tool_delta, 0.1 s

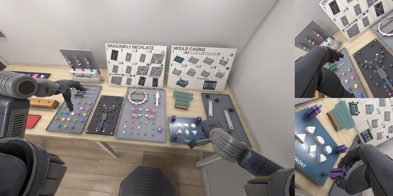R 298 566 206, 33 94 0, -1 1 100, 17, tips 16 29 124, 24 62 125, 6 61 125, -10 43 56, -22 42 51. L -333 433 329, 0 100 0, -9 0 -100, 96, tips 15 12 123, 21 -106 124, 4 -106 125, -13 -107 122, -28 -104 102. Base. Camera 663, 0 80 61, 100 0 0

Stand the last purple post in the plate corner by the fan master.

R510500528500500500485t501514496i498493498m500494497r500500500l500500500 L500500500 B500500500
